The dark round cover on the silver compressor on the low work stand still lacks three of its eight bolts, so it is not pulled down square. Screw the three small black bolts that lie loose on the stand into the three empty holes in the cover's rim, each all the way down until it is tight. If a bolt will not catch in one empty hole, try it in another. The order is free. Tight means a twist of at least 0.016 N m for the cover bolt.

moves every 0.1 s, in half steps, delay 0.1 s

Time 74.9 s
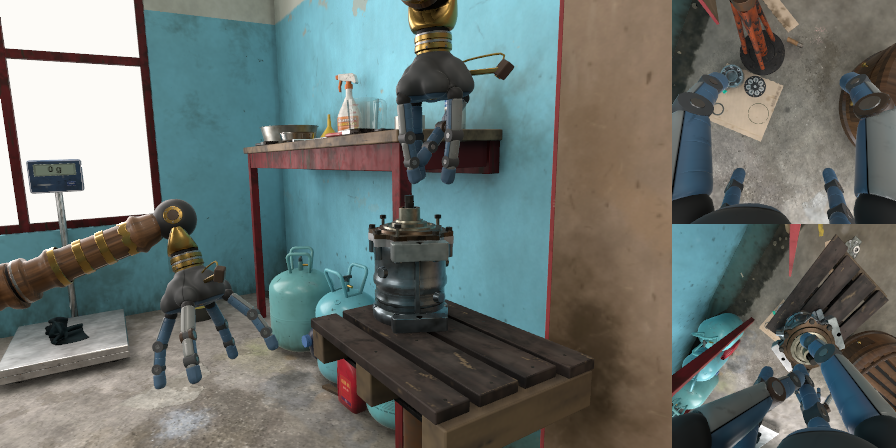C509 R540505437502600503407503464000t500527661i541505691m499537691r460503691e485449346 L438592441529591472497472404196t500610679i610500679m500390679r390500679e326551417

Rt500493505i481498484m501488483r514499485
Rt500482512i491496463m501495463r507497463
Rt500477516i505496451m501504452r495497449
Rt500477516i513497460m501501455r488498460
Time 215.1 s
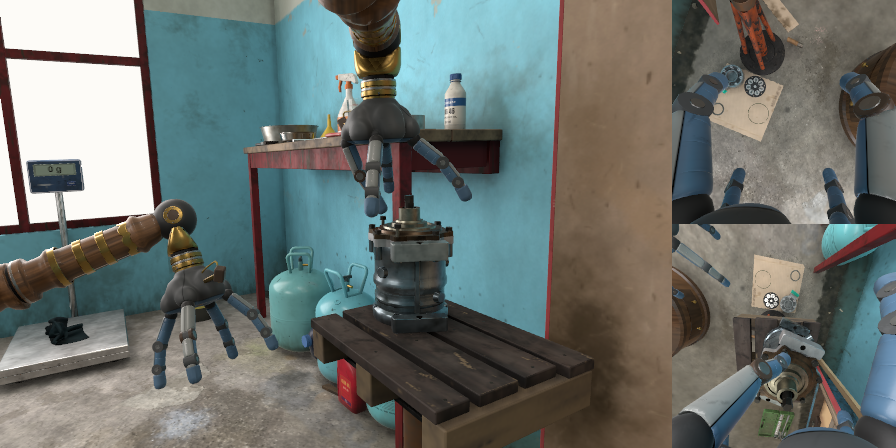C509 R517521440502600503599498488121t500500678i641500660m500640660r360500661e490455337 L438592441529591472497472404196t500610679i610500679m500390679r390500679e326551416

R498496499500406497500
R498498496500404497500e500494503
R500498497498406499500
R500498497497406497500
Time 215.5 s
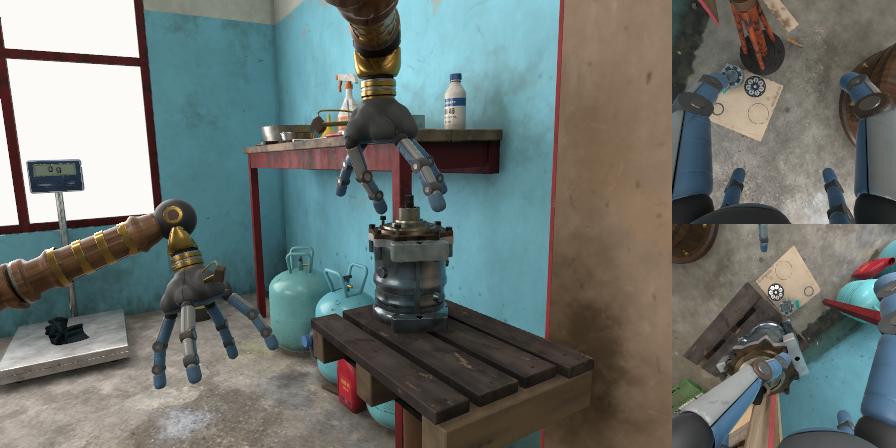C509 R518521440502600503581497558121t500500678i641500660m500640660r360500661e490454337 L438592441529591472497472404196t500610679i610500679m500390679r390500679e326552416

R497500497498406496500e498498509
R498498499500404497500
R500496497498404499500
R500498497497406497500e495492506
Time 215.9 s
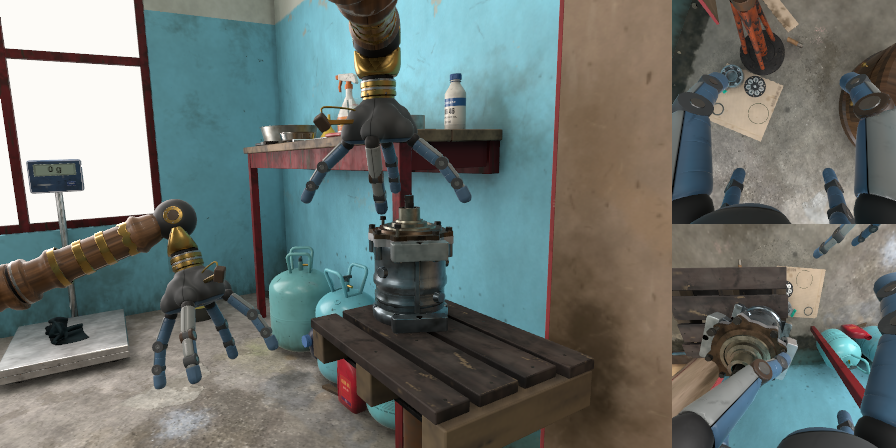C509 R517521440501600503522497598121t500500678i641500660m500640660r360500661e490453337 L438592441529591472497472404196t500610679i610500679m500390679r390500679e326552416

R498498499498406496500
R498496499500406497500
R500498497500406497500e499498502
R500500497498406496500
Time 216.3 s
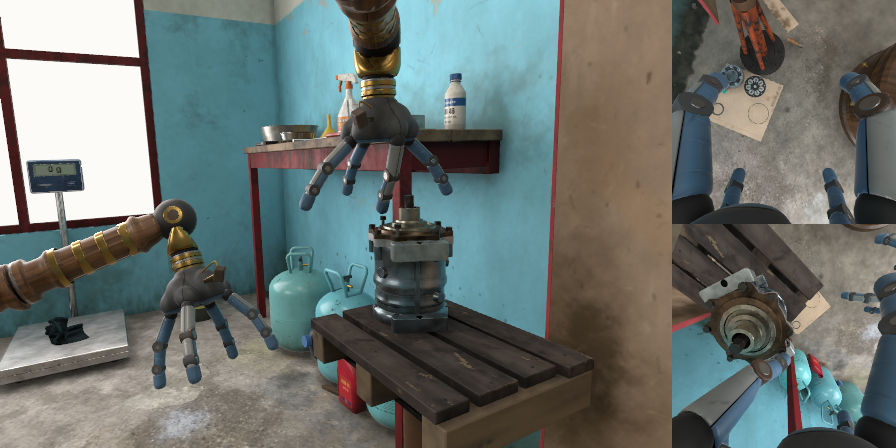C509 R517521440502600503451498587121t500500678i641500660m500640660r360500661e490452337 L438592441529591472497472404196t500610679i610500679m500390679r390500679e326552416

R500498497498404496500
R498498496498404499500e498498506
R500498497498406499500
R500496497500408497500
